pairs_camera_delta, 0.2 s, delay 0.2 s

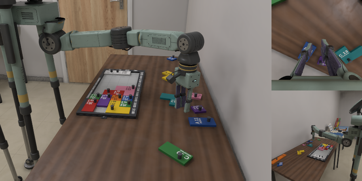R 185 58 890, 0 90 44, -47 -39 79, 28. Base. Camera 517, 1 -90 -44

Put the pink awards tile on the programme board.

position x=+0 y=+0 z=+0 rotation rx=+0.0 ry=+0.0 rz=+0.0 | base forward=+25 left=+65 turn_left=+0.0
